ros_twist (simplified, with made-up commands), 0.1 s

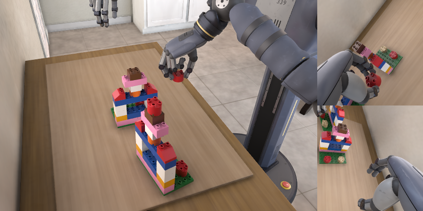R 517 -314 254, 0 0 -100, 81 59 0, 60, tips 15 9 124, 24 84 125, 7 84 126, -9 40 66, -21 39 60. L 472 -16 181, -1 1 -100, -79 61 1, 24, tips 15 -26 124, 24 -65 125, 6 -64 124, -10 -40 63, -21 -40 56. Base. Camera 902 474 576, -47 -63 -62, -81 59 1

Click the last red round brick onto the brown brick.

right_twist: {linear: {x: 0.000, y: 0.000, z: 0.000}, angular: {x: 0.00, y: 0.00, z: 0.00}}
right_gripper: {position: 0.059}
right_thumb: {thumb_x: 0.000, thumb_y: 0.000, thumb_z: 0.000}
right_index: {index_x: 0.000, index_y: 0.000, index_z: 0.000}
right_middle: {middle_x: 0.000, middle_y: 0.000, middle_z: 0.000}
right_ring: {ring_x: 0.000, ring_y: 0.000, ring_z: 0.000}
right_little: {little_x: 0.000, little_y: 0.000, little_z: 0.000}
left_twist: {linear: {x: 0.148, y: -0.111, z: 0.125}, angular: {x: -0.02, y: 0.00, z: 0.67}}
left_gripper: {position: 0.009}
left_thumb: {thumb_x: 0.000, thumb_y: 0.000, thumb_z: 0.000}
left_index: {index_x: 0.000, index_y: 0.000, index_z: 0.000}
left_middle: {middle_x: 0.000, middle_y: 0.000, middle_z: 0.000}
left_ring: {ring_x: 0.000, ring_y: 0.000, ring_z: 0.000}
left_little: {little_x: -0.006, little_y: 0.010, little_z: -0.008}
cmd_vel: {linear: {x: 0.000, y: 0.000}, angular: {z: 0.00}}
